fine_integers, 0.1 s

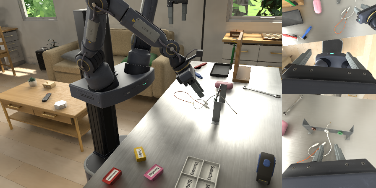R 572 -67 87, 51 26 -82, 46 -89 0, 33. L 362 108 345, 0 0 -100, 0 -100 0, 110. Camera 908 -856 487, -58 69 -43, 78 62 -6
57223,-6665,8688,-27892,-6754,-8819,3326,36171,10753,34454,-31414,-3,28,11000

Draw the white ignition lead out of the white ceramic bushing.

58032,-6415,7613,-27892,-6750,-8815,3326,36175,10758,34451,-31413,-3,13,11000
